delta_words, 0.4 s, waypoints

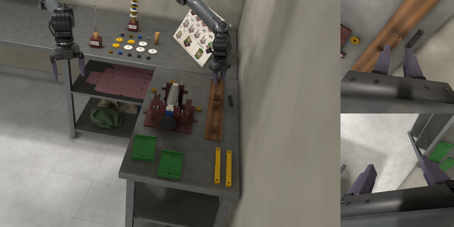R -324 772 1157, 8 98 -16, 90 0 44, 94. L 347 937 1473, 16 99 7, 90 -17 39, 30. Base. Camera 1084, 6 62 78, 99 -10 0

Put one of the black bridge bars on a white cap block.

R down 7 L right 90 down 53 away 23 tipaway 1 cw 24 tipright 4 B500500500
